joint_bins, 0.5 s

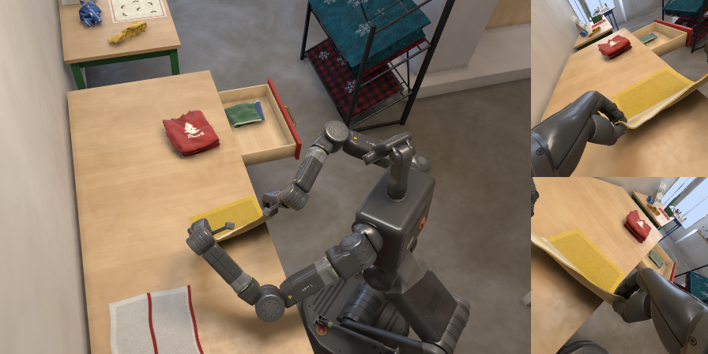R joints 115 -19 -92 81 75 -102 117, 417 191 902, -5 1 -100, 94 -32 -5, 0, tips 16 42 123, 21 56 125, 4 53 124, -13 50 122, -28 52 110. L joints 55 54 -8 82 83 -96 -18, 527 407 897, -12 -21 -97, -86 52 0, 0, tips 15 -43 123, 22 -54 126, 4 -56 125, -13 -49 122, -27 -51 110. Torso joints 176. Base. Camera -77 1065 2383, 32 -53 -78, -81 -58 6

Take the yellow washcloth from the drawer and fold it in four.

122 137 128 124 129 133 120 0 128 128 128 128 128 128 128 128 128 128 128 128 128 128 128 144 119 110 123 111 127 126 0 128 128 128 128 128 128 128 128 128 128 128 128 128 128 128 128 128 128 128
